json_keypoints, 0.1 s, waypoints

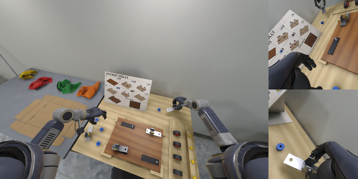R 494 -347 107, 0 0 -100, 99 14 0, 31, tips 15 23 124, 24 70 125, 6 69 125, -10 41 57, -21 40 52. L 360 239 152, 0 0 -100, -64 76 0, 51, tips 15 -14 124, 24 -80 126, 7 -80 125, -10 -40 66, -21 -39 59. Base. Head 0 49. Camera 111 0 758, 66 0 -75, 0 -100 0
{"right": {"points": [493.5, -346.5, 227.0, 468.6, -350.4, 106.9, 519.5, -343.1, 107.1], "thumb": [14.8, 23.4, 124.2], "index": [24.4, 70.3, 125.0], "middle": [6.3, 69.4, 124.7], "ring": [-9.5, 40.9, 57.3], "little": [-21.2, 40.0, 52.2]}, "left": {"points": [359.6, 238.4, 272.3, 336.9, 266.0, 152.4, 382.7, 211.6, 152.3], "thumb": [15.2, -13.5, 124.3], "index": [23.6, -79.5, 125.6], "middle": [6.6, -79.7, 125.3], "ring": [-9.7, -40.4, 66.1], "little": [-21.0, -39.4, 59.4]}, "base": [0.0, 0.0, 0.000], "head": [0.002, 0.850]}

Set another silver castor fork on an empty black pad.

{"right": {"points": [463.1, -323.2, 239.5, 446.7, -329.8, 119.4, 480.4, -316.0, 119.6], "thumb": [16.9, 43.7, 119.0], "index": [22.5, 58.9, 122.2], "middle": [6.0, 59.4, 121.3], "ring": [-10.1, 41.4, 56.7], "little": [-20.8, 40.0, 52.1]}, "left": {"points": [359.6, 239.3, 272.2, 336.5, 266.0, 152.1, 383.1, 212.0, 152.3], "thumb": [14.4, -13.5, 124.3], "index": [23.6, -79.2, 125.6], "middle": [6.7, -79.8, 125.3], "ring": [-9.7, -40.3, 65.3], "little": [-21.4, -39.7, 59.0]}, "base": [-0.4, 0.0, 0.000], "head": [0.000, 0.849]}
